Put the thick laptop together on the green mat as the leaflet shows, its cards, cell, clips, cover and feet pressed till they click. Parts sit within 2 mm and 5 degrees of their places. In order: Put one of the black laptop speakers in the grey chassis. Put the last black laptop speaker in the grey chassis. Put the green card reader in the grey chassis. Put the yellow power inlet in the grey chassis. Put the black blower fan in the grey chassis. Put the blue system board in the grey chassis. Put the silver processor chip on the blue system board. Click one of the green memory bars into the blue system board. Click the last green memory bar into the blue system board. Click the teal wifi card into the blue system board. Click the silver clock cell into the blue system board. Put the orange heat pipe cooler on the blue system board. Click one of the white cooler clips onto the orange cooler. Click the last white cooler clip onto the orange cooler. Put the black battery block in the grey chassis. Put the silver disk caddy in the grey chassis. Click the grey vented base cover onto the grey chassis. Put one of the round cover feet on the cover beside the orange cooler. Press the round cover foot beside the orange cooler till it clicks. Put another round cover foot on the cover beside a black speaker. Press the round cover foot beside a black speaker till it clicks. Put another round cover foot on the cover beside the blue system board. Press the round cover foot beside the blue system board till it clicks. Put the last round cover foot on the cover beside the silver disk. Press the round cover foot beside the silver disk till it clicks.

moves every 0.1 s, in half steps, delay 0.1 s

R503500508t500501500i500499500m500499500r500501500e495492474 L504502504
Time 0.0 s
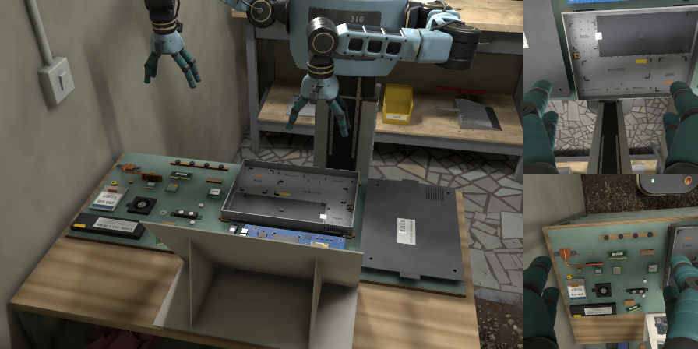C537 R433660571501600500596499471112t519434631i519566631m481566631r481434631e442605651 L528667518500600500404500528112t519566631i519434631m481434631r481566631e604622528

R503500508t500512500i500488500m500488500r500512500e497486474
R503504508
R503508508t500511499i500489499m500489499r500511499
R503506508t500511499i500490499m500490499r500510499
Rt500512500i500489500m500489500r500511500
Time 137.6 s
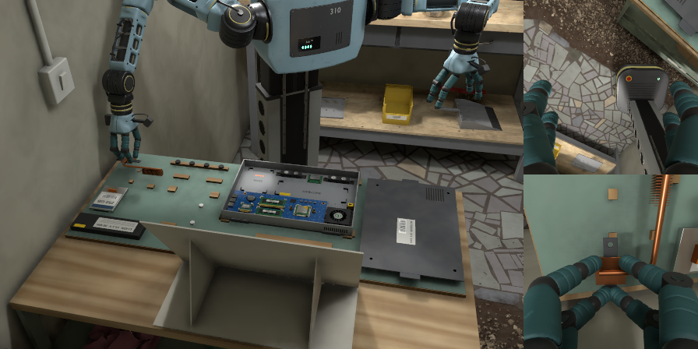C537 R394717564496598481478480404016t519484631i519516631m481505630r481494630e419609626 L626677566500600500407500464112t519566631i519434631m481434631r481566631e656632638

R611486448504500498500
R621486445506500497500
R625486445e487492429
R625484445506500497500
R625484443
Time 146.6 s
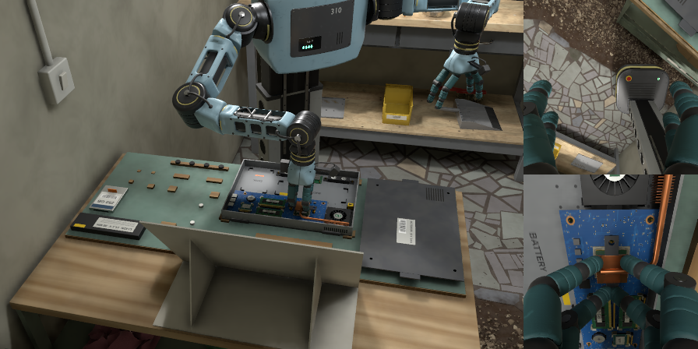C537 R516718506498600501477500403016t519485630i519517631m481505630r481495631e449664545 L626677565500600500407500464112t519566631i519434631m481434631r481566631e656632638

R498514502
hold
hold
hold
R498502502500498500500i500475488r500524485
Rt500510496i500481492m500487492r500516490
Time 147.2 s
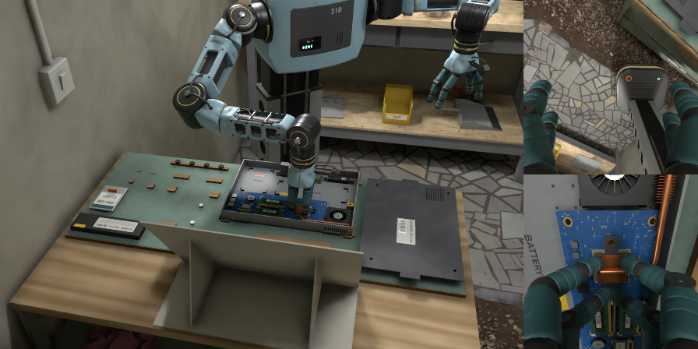C537 R517720506498600500477500403016t519485630i519517631m481505630r481495631e449665546 L626677566500600500407500464112t519566631i519434631m481434631r481566631e656632638

Rt500502499i500493497m500502498r500499497
Rt500496501i500501500m500513501r500487500
Rt500495501i500503500m500514502r500486501
Rt500495501i500504501m500511502
Rt500497501i500504501
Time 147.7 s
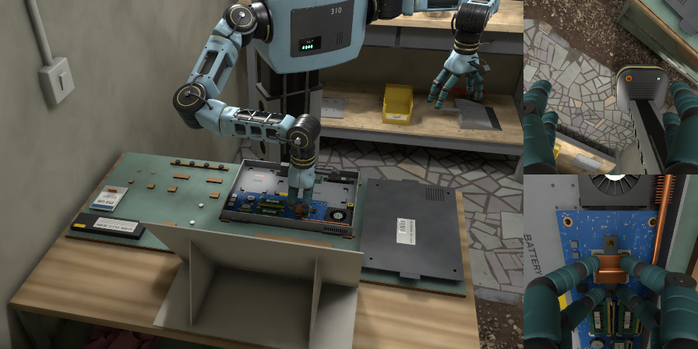C537 R517720506498600500478500403020t519481631i519517630m481516630r481484631e449665546 L626677565500600500407500464112t519566631i519434631m481434631r481566631e656632638

Rt500500501i500503501
Rt500501500
Ri500502500
R498492504i500500499
R498474504i500499500
R498468502
R498476502
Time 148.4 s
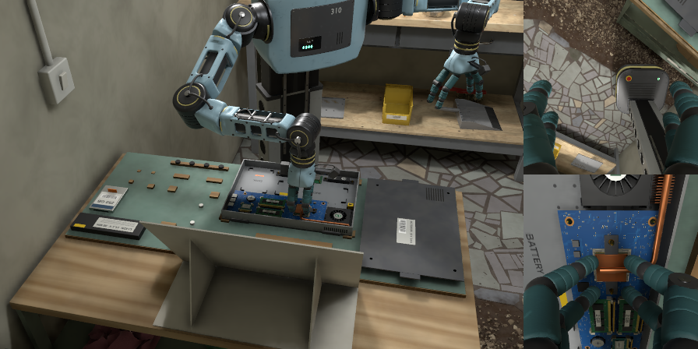C537 R517718506498600501478500403024t519481631i519521631m481519631r481481631e449665546 L626677565500600500407500464112t519566631i519434631m481434631r481566631e656632638

hold
hold
hold
hold
Rt500497501i500502501m500503501r500498501
Rt500486503i500513503m500514503r500486503
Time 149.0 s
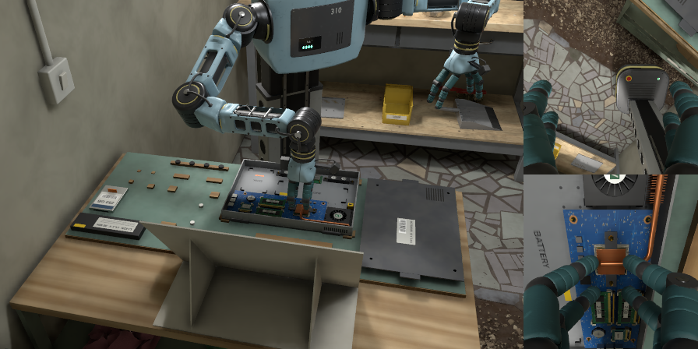C537 R517715506498600501478500403023t519481631i519520631m481519631r481480631e449664545 L626677565500600500407500464112t519566631i519434631m481434631r481566631e656632638

Rt500470503i500530503m500530503r500470503
Rt500464500i500540500m500539500r500460500
Rt500468497i500534497m500534497r500466497
Ri500521496
hold
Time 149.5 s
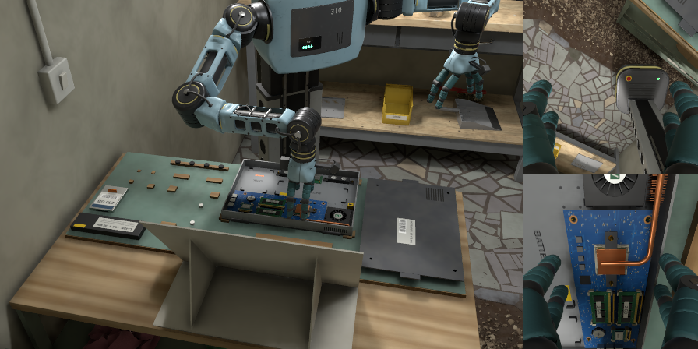C537 R517715506498600501478500403105t519439633i519560633m481560633r481440633e449664545 L626677566500600500407500464112t519566631i519434631m481434631r481566631e656632638

hold
hold
R496496504t500512500i500489500m500488500r500511500
R494492505e513492491
R488488505t500510499i500490499m500489499r500510499
R482490504t500509499i500491499m500490499r500509499
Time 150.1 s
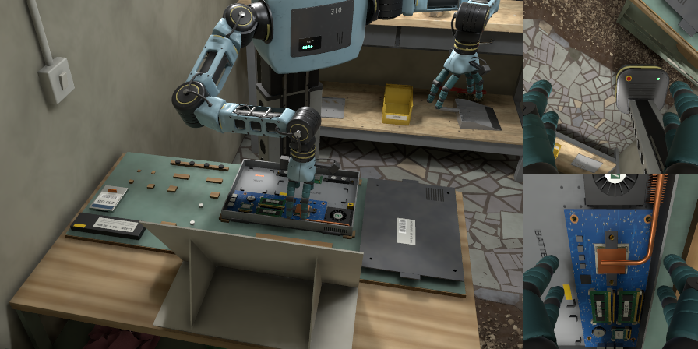C537 R516715506498600501478500403098t519444632i519558632m481557632r481442632e449664545 L626677565500600500407500464112t519566631i519434631m481434631r481566631e656632638

R473492507t500511498i500490499m500489497r500510499
R467496509500500502500t500512492i500489495m500488491r500511495
R457498510t500515485i500488488m500484485r500512488
R451500511t500515484i500482483m500484484r500517483
R445500512500502502500t500512487i500485485m500487487r500515485
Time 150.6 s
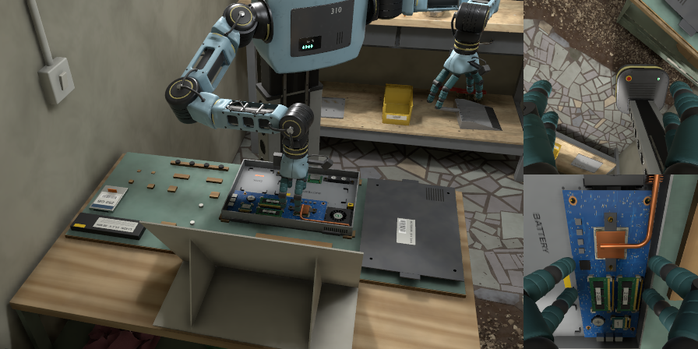C537 R511713507497600500478500403064t519462623i519542627m481539624r481458627e444661547 L626677566500600500407500464112t519566631i519434631m481434631r481566631e656631638

R439500512500502504500t500509492i500489489m500491491r500511489
R437502512t500508496i500492493m500492495r500509493
R437502512502500504500t500509498i500492496m500491497r500508496
R437504512t500506499i500491498m500491499r500509498
R437504514502500504500t500506500i500494499m500494500
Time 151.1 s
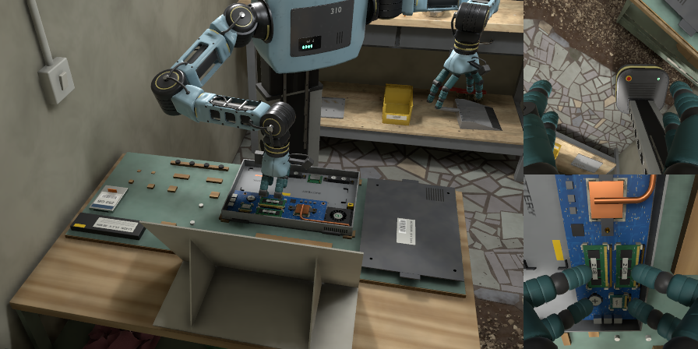C537 R499713509495600501477499403029t519479610i519524610m481522610r481477610e435657552 L626677566500600500407500464112t519566631i519434631m481434631r481566631e656631638

R437504514t500505500i500494500m500495500r500506500
R437504514500500504500t500502500i500497500m500498500r500503500
R437504512t500502498i500495497m500495497r500505497
R437504514500500504500t500501500i500497500m500498500r500503500
R437502512t500503499i500496498m500496498r500504498
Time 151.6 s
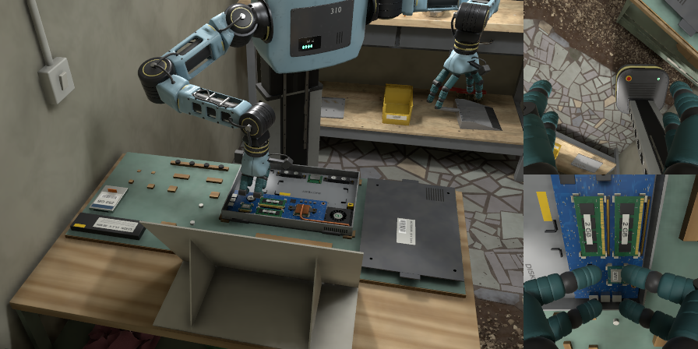C537 R486713512493600501477500403014t519485609i519516609m481515609r481485609e426652558 L626677565500600500407500464112t519566631i519434631m481434631r481566631e656631638

R437504514500500504500t500505497i500494496m500494496r500506496
R437506512t500500501i500500501m500501501r500499501
R437510514502500504500i500502502r500498502
R437512514t500497502
R439514514
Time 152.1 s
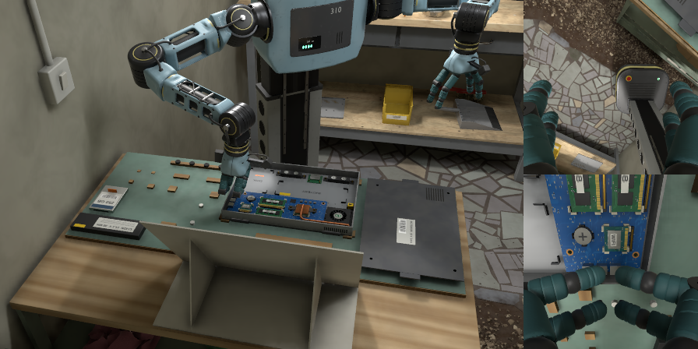C537 R473714514491600502477500403009t519488609i519512608m481512608r481488608e419644565 L626677565500600500407500464112t519566631i519434631m481434631r481566631e656631638

R439516514500502504500
R439516512
R439520514500500504500
R441522512
R443522514500500502500
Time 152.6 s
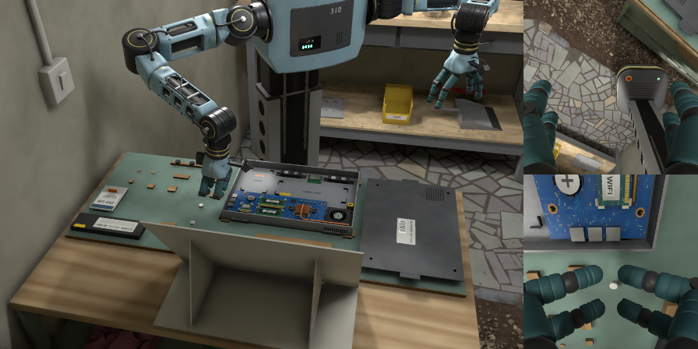C537 R460717516489599503477500403012t519486609i519514609m481514609r481487609e416637571 L626677565500600500407500464112t519566631i519434631m481434631r481566631e656631638

R447522511500500502500
R453520511500500504500
R459520510
R465516510
R471514509
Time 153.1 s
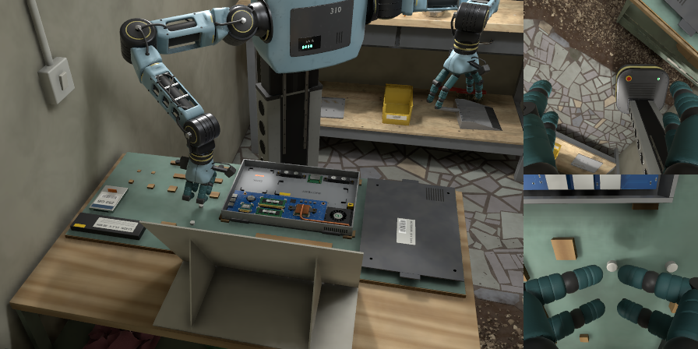C537 R450722518487599503477500403012t519486609i519514609m481514609r481487609e414633574 L626677565500600500407500464112t519566631i519434631m481434631r481566631e656631638

R479510508
R484506506
hold
hold
hold
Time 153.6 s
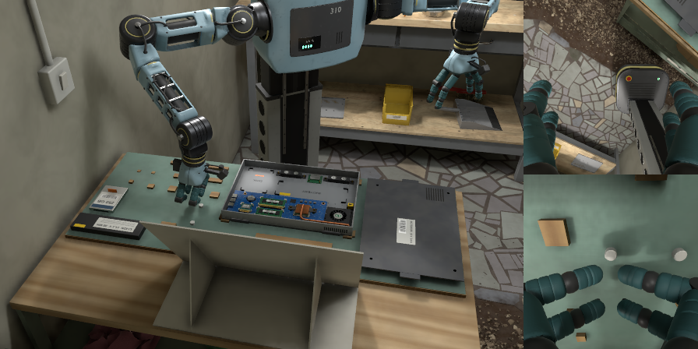C537 R445724519487599503477500403012t519486609i519514609m481514609r481487609e414631575 L626677565500600500407500464112t519566631i519434631m481434631r481566631e656631638

R500512502
R500520502498500502500
R500526502
R498524502
R498520504
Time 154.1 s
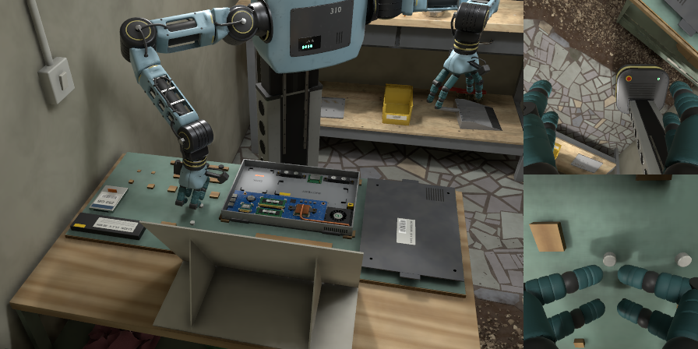C537 R445727518486599503477500403012t519486609i519514609m481514609r481487609e414633574 L626677565500600500407500464112t519566631i519434631m481434631r481566631e656631638

R498516504500500500500
hold
hold
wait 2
Rt500505500i500495500m500495500r500505500
hold
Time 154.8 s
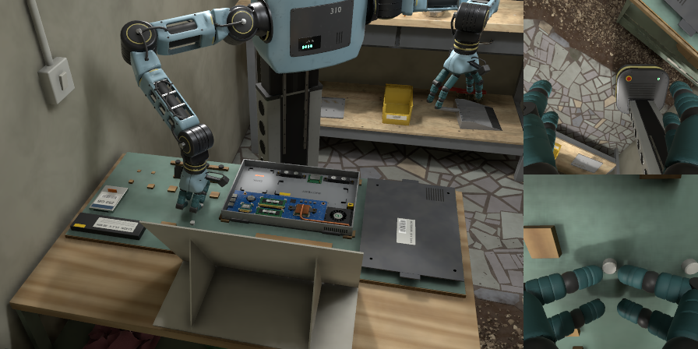C537 R445729519486599503477500403012t519486609i519514609m481514609r481487609e414634573 L626677565500600500407500464112t519566631i519434631m481434631r481566631e656631638

Rt500505500i500495500m500495500r500505500
Rt500500499i500500499m500495500r500505500
Rt500499500i500501500m500495500r500505500
Rt500502499i500498499m500499499r500501499
hold
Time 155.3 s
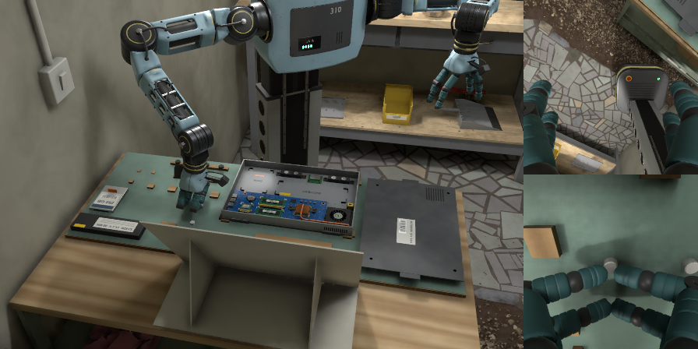C537 R445729519486599503477500403005t519490609i519511609m481507610r481494610e414634573 L626677565500600500407500464112t519566631i519434631m481434631r481566631e656631638

Ri500497499
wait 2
R498488504
R500474504
R510456501
R524448500
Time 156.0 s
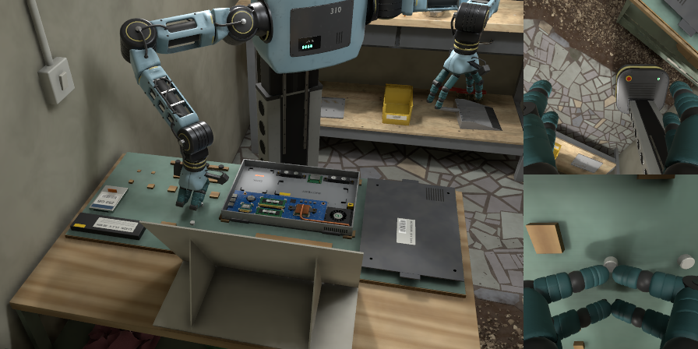C537 R445727519486599503477500403002t519491609i519509609m481507609r481493609e414633574 L626677565500600500407500464112t519566631i519434631m481434631r481566631e656631638

R550444493
R575448488 L500502504
R599462484
R613476483
R623492481
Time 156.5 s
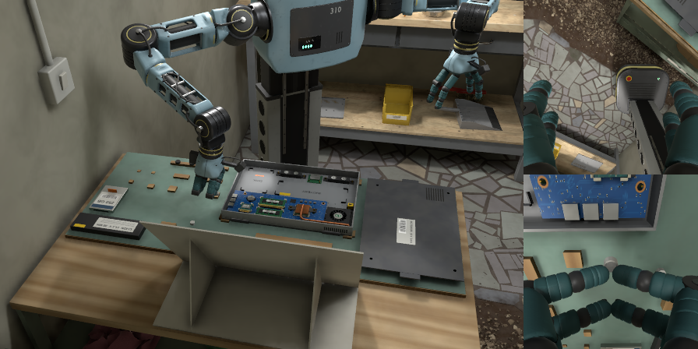C537 R459716516486599503477500403002t519491609i519509609m481507609r481493609e415636572 L626677566500600500407500464112t519566631i519434631m481434631r481566631e656631638

R629500481e576604414
R633504478e592598412
R634504478e604586413
R634504478
R635506480
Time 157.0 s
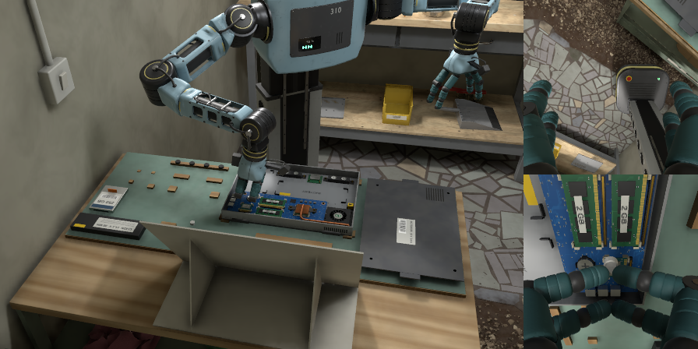C537 R486716511486599504477500403002t519491609i519509609m481507609r481493609e428654557 L626677565500600500407500464112t519566631i519434631m481434631r481566631e656632638

R633506480
R627506483
R611506485
R591508489
R560516494
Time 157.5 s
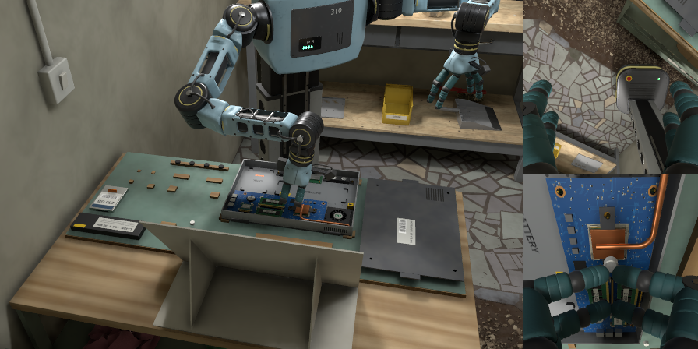C537 R513717506485599504477500403002t519491609i519509609m481507609r481493609e451664545 L626677566500600500407500464112t519566631i519434631m481434631r481566631e656632638

R532522497
R512522501
hold
hold
hold
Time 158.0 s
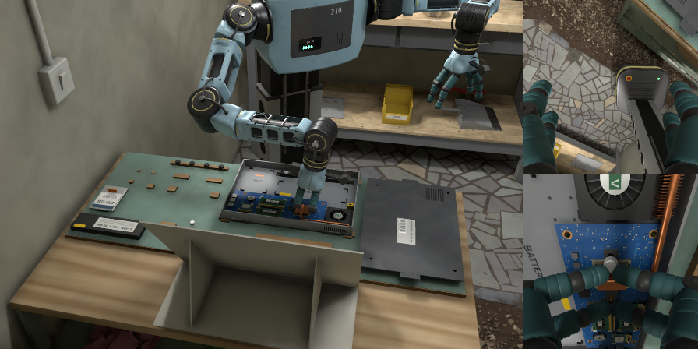C537 R520720505486599503477500403002t519491609i519509609m481507609r481493609e459667543 L626677566500600500407500464112t519566631i519434631m481434631r481566631e656632638

R496500502
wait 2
R496506502500500498500t500502499i500497498m500499499r500501499
R494510501
R494514501
R496514502
R498514502
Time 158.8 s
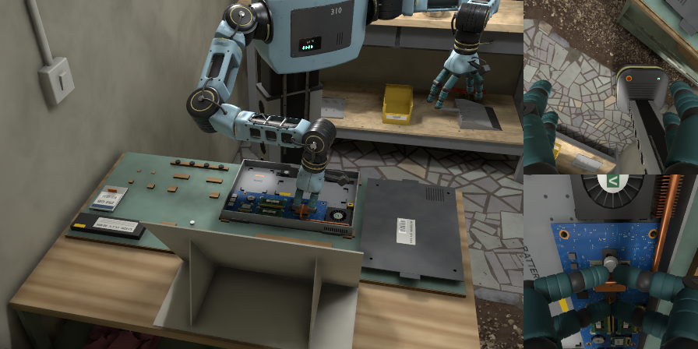C537 R519721505487599503477500403002t519491609i519509609m481507608r481493608e458667543 L626677566500600500407500464112t519566631i519434631m481434631r481566631e656632638

R498516504
R498520502
R498522502
R498522502
R498518502m500498499r500502499
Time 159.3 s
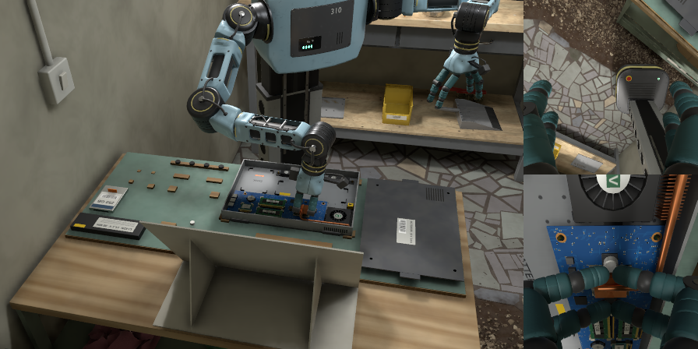C537 R519723505487599503477500403002t519491608i519509608m481507608r481493608e458668544 L626677566500600500407500464112t519566631i519434631m481434631r481566631e656632638

R498508502
R496498500t500502500i500496499
R496496502t500503500i500495499m500497499r500503499
Rt500503499
Rm500498498r500502498
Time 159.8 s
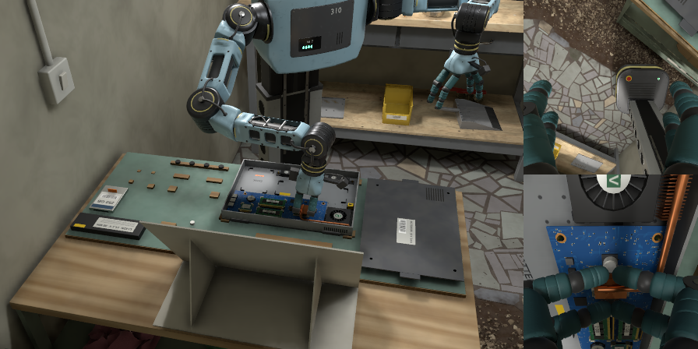C537 R519723505487599503477500403002t519491609i519509608m481507608r481494608e458668544 L626678565500600500407500464112t519566631i519434631m481434631r481566631e656632638

R498500502i500496497
Ri500497498m500499499r500501499
Rt500502499
Rt500501499i500499499r500501500
R498500502t500500499i500499500m500499500r500501500
Rt500498500i500502500m500502500r500498500
Rt500496500i500505500m500504500r500496500
Rt500496500m500504499r500496499
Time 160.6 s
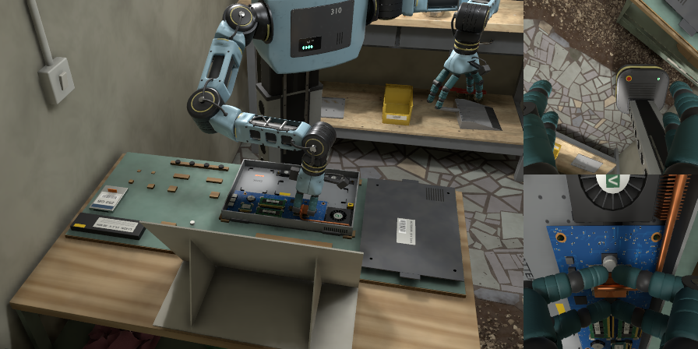C537 R519723505487599503477500403003t519490609i519509609m481507608r481493609e458668543 L626677566500600500407500464112t519566631i519434631m481434631r481566631e656632638

Rm500504500r500495500
R496500504t500499500m500503500
Rm500503501
hold
Rr500499501
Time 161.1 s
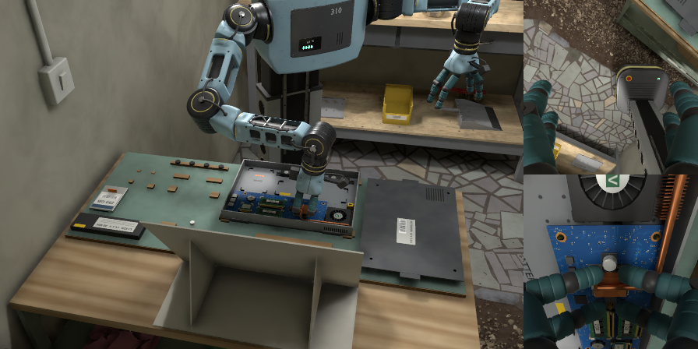C537 R519723505487599503477500403011t519487609i519514609m481513608r481487608e458668543 L626677566500600500407500464112t519566631i519434631m481434631r481566631e656632638

R498498502
R496488502
R488478503500502500500
R466476503500506500500e491484495
R440482502500512500500
R408488501500518500500
